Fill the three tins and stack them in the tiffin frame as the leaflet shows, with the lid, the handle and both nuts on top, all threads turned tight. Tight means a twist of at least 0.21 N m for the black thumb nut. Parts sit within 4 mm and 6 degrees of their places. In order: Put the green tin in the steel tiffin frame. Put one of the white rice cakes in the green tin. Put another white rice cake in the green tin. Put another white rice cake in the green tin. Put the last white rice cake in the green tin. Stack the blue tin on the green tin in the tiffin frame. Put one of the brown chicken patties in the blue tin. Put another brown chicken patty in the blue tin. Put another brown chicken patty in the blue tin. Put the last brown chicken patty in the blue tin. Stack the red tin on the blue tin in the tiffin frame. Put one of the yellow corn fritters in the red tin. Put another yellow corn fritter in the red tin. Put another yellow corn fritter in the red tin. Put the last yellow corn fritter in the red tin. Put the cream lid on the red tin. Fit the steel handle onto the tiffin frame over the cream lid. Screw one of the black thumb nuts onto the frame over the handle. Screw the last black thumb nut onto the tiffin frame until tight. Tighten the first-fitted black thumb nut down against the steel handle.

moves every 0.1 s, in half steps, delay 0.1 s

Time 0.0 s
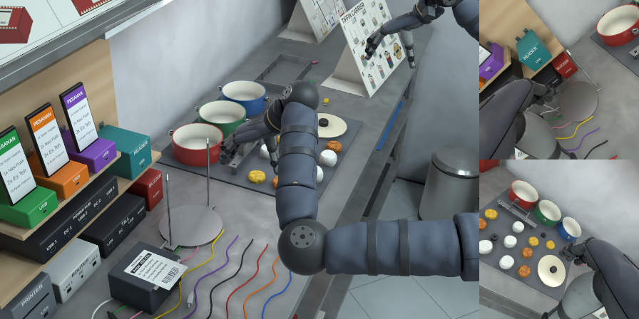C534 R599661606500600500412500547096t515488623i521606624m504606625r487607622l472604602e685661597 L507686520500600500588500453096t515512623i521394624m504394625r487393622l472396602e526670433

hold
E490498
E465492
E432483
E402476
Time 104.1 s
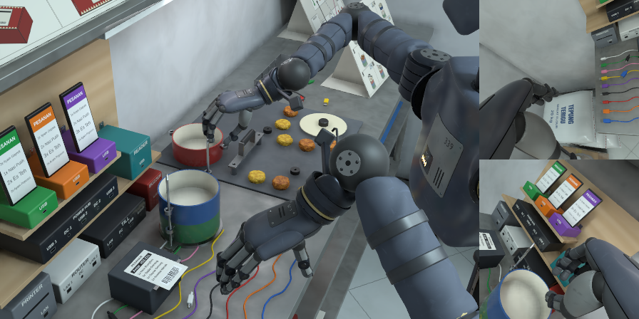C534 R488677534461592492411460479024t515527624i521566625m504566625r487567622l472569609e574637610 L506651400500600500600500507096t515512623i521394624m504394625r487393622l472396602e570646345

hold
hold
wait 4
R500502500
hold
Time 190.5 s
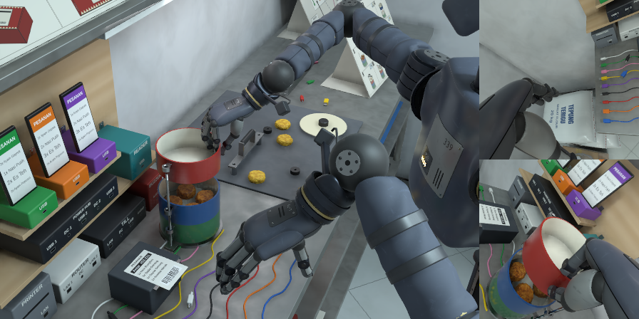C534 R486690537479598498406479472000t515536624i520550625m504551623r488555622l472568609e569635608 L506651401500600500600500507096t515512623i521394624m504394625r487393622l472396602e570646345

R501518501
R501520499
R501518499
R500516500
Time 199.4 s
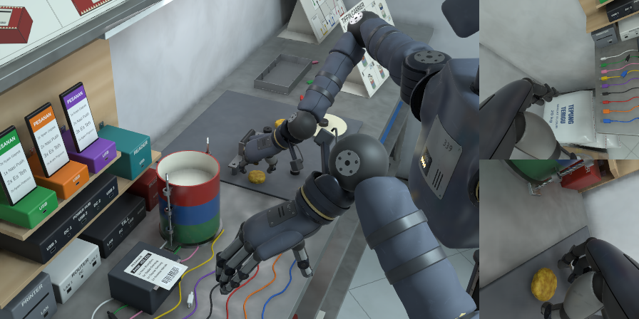C534 R513737581499591542400500497035t515512624i515581625m506543574r490540566l479539559e579644611 L506651401500600500600500507096t515512623i521394624m504394625r487393622l472396602e569646345

Rt500499500i500501500
R500504500t500499500
hold
Rt500505500i500495500r500500499l500500499
hold
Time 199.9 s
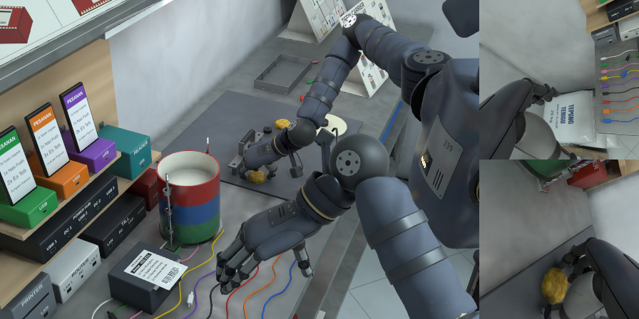C534 R513739581499591542400500497036t515512624i515581625m506543575r490540567l479539560e578645611 L506651400500600500600500507096t515512623i521394624m504394625r487393622l472396602e569646345

Rt500505500i500495500
Rt500504500i500495500
Rt501500500i500499500
Rt500503500i500497500m500500498r500500499l501500499
Rm500500497r500501498l501500498
Rt500504500i500496500m500500497r500500497
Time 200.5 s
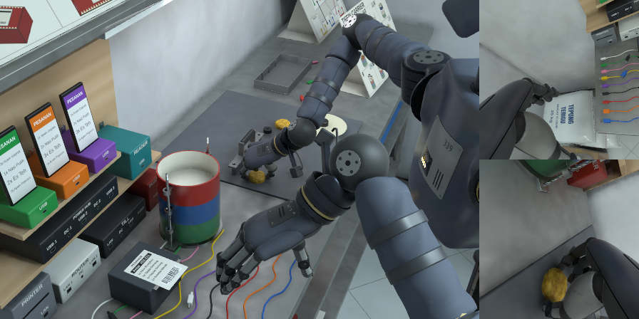C534 R513739581499591542400500497030t515515625i515577625m506544573r490540565l479539559e578645611 L506651400500600500600500507096t515512623i521394624m504394625r487393622l472396602e569646345

Rm500500497r500500497l500500498
hold
Rt501504499i501496499r500501499l500501499
R500496500
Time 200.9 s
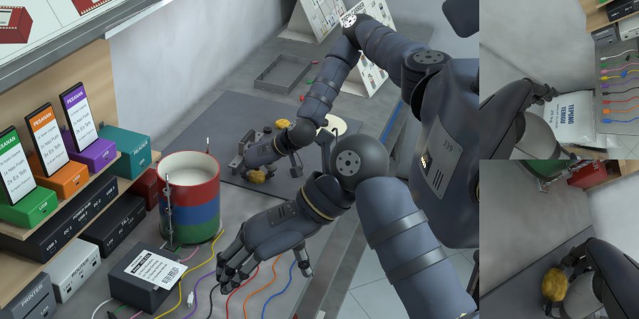C534 R513739581499591542400500497029t515516625i515577625m506544570r490540562l479539556e578645611 L506651400500600500600500507096t515512623i521394624m504394625r487393622l472396602e569646345

R500490500
R500480500
R500472500
R500468500
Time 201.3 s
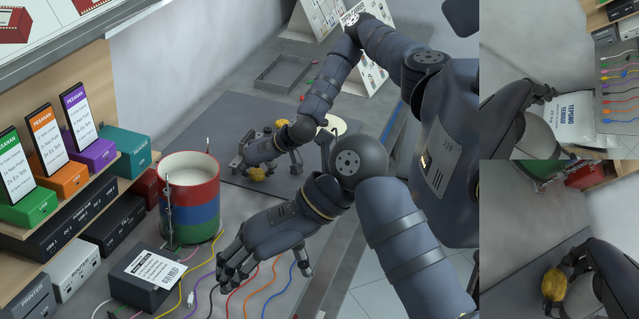C534 R513736581499591542400500498028t515517624i515576625m506544570r490541562l479540556e581644612 L506651401500600500600500507096t515512623i521394624m504394625r487393622l472396602e569646345

R500466500
R500468500
R500476500
R500484500
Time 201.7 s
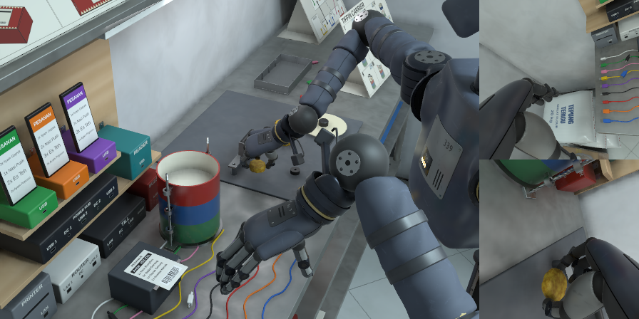C534 R513729581499591542400500497028t515517624i515576625m506544570r490541562l479540556e585643613 L506651401500600500600500507096t515512623i521394624m504394625r487393622l472396602e569646345

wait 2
R500500500
hold
R500494500
R499482499t499503500i500497500m500500499
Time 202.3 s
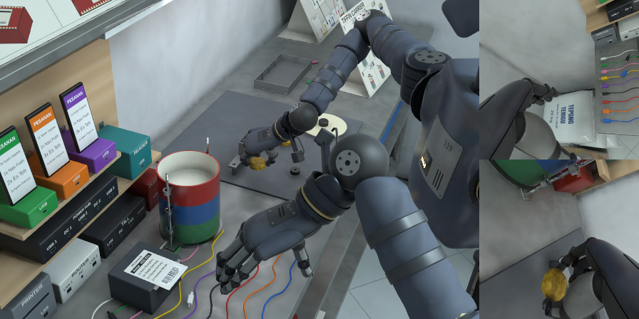C534 R513728581499591542400500497027t515517624i515576625m506544570r490541562l479540556e586642613 L506651401500600500600500507096t515512623i521394624m504394625r487393622l472396602e569646345

R490464499
R476446496500498500500
R459436490500496500500
R441434486500494500500
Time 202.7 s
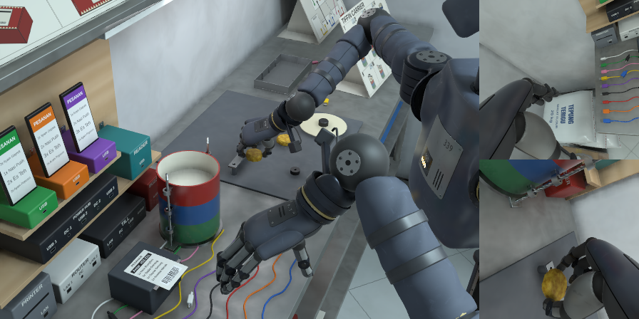C534 R508717580498591542400500496027t515517624i515575625m506544569r490541562l479540556e587641613 L507651401500600500600500507096t515512623i521394624m504394625r487393622l472396602e569646345

R428436484500494500500
R424438483500494500500
R425438479500492500500
R427438474501492501500
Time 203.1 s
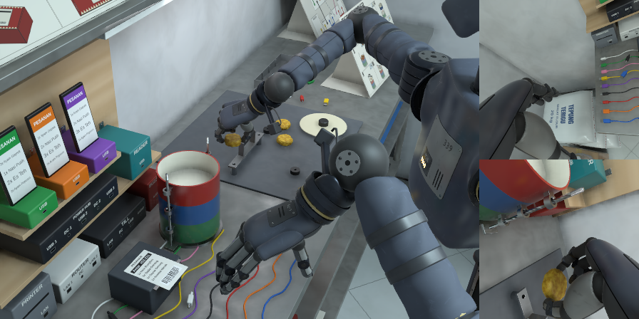C534 R491703576497591542400501491027t515517624i515575625m506544569r490541562l479540556e577640611 L506651401500600500600500507096t515512623i521394624m504394625r487393622l472396602e569646345

R428438470501492501500
R431438464500490500500e439476476
R432442457500488500500
R436444450500488503500
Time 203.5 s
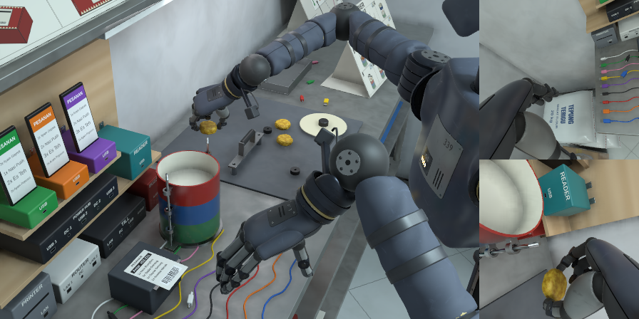C534 R476690568494591542401501483027t515517624i515575625m506544569r490541562l479540556e563635606 L506651401500600500600500507096t515512623i521394624m504394625r487393622l472396602e570645345

R446448440500488503500
R456452428500486500500
R472464421500486500500
R489478421501486501500e459484470
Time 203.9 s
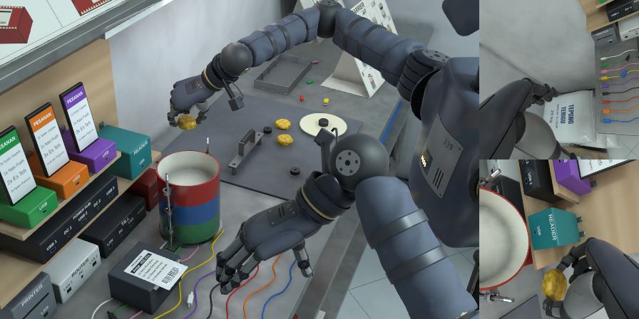C534 R466680553489591541404500474027t515517624i515575625m506544569r490541562l479540556e551631598 L506651401500600500600500507096t515512623i521394624m504394625r487393622l472396602e570645345

R502492434501488501500e472486477
R507498456499492501500
R507502479
R503500492
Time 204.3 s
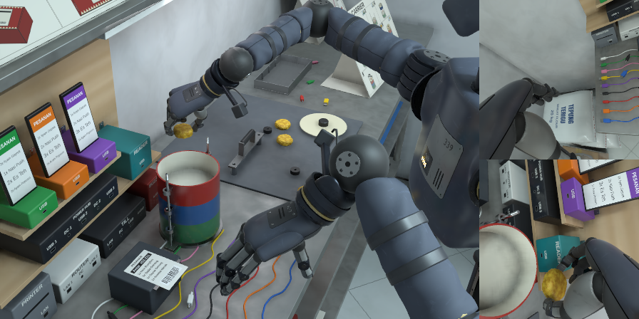C534 R466679543486591540405500468027t515517624i515575625m506544569r490541562l479540556e547629595 L506651400500600500600500507096t515512623i521394624m504394625r487393622l472396602e570645345

hold
hold
hold
R500512500t501503500i500497500
R500528500501500499500
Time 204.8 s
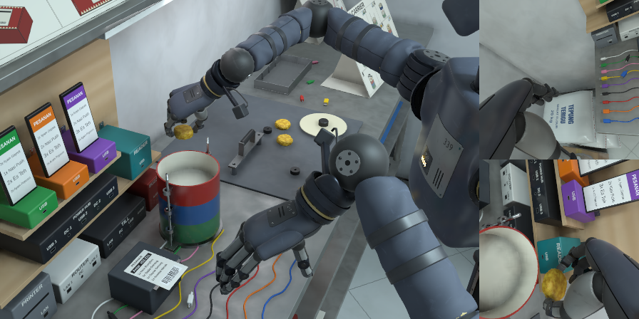C534 R466679542486591540405499468027t515517624i515575625m506544569r490541562l479540556e546630595 L506651400500600500600500507096t515512623i521394624m504394625r487393622l472396602e570645345

R500552500
R499574499
R499586499
R500586500e492528494
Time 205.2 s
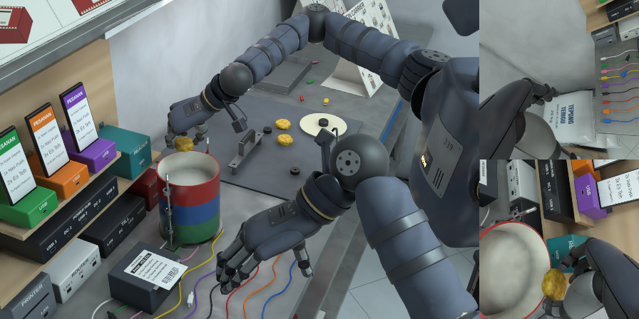C534 R466692542487590540405501468027t515518624i515575625m506544569r490541562l479540556e545636594 L506651401500600500600500507096t515512623i521394624m504394625r487393622l472396602e570645345

R501570501e492520494
R503550500
R501534499
R500524500
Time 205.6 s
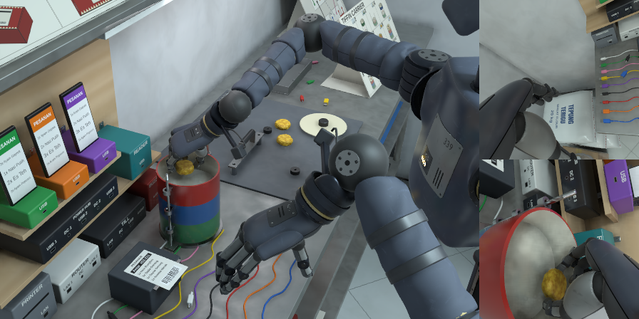C534 R467707542487591540405500468027t515518624i515575625m506544569r490541562l479540556e543640593 L506651401500600500600500507096t515512623i521394624m504394625r487393622l472396602e570645345

R500512500t500501500i500499500
Rt500499500i500501500
Rt500498500i500502500
Rt500496500i500504500
Rt500495500i500505500
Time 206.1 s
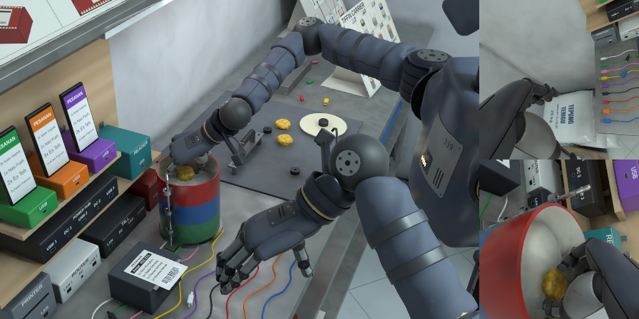C534 R466709542486590540405500468029t515516624i515577625m506544569r490541562l479540556e543641592 L506651401500600500600500507096t515512623i521394624m504394625r487393622l472396602e570645345

Rt500494500i500506500m500500502r500500502l500500501
Ri500505500m500500504l500499502
Rm500500504r500500502l500499503
Rm500500503r500500502l500500502
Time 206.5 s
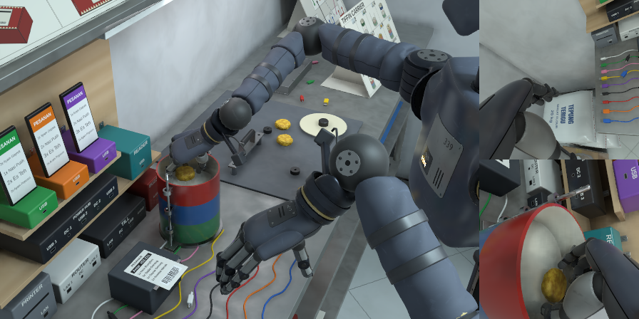C534 R466709542486590540405500468038t515510624i515584625m506543572r490541564l479540558e543640592 L506651401500600500600500507096t515512623i521394624m504394625r487393622l472396602e570645345

Rl500500501
Rr500499501
hold
Rr500500501
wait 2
R500490500
R500480500
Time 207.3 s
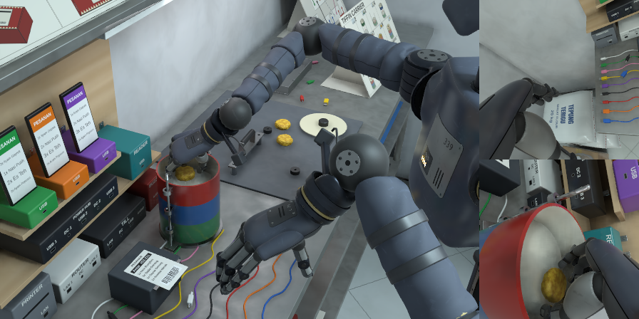C534 R466708542486590540405500468040t515509624i515584625m506543574r490540566l478539559e543640592 L506651401500600500600500507096t515512623i521394624m504394625r487393622l472396602e570645345

R500468500
R503458500
R501436499
R500414500499498499500e510464507
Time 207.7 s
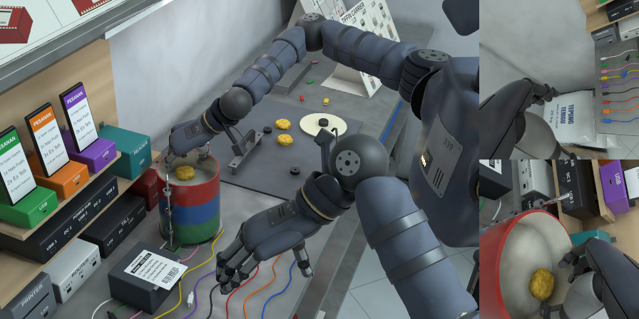C534 R466698542486590540405500467040t515509624i515584625m506543574r490540566l478539559e544637594 L506651401500600500600500507096t515512623i521394624m504394625r487393622l472396602e570645345

R506400503e514456509
R517396506497494497500
R540408511490486493500
R561422521486478489500
